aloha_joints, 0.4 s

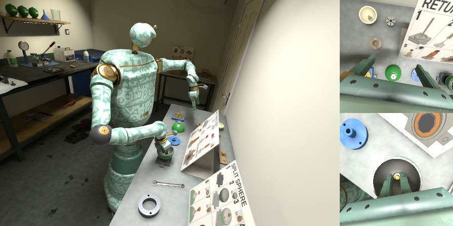R joints 50 42 -79 111 -149 77 -19, 385 -112 59, 15 30 -94, 91 -42 1, 19. L joints 99 70 -104 133 -140 92 48, 396 294 243, 34 5 -94, 15 -99 0, 110. Torso joints 466. Base. Camera 688 -801 733, -37 80 -47, 87 48 14
[1.733, 1.217, -1.815, 2.317, -2.450, 1.606, 0.835, 1.00, 0.865, 0.730, -1.370, 1.936, -2.595, 1.336, -0.326, 0.17, 0.466, 0.000, 0.000, 0.000]

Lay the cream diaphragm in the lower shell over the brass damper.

[1.684, 1.232, -1.865, 2.018, -2.375, 1.418, 0.740, 0.27, 0.973, 0.763, -1.355, 2.060, -2.601, 1.485, -0.277, 0.17, 0.465, 0.000, 0.000, 0.000]
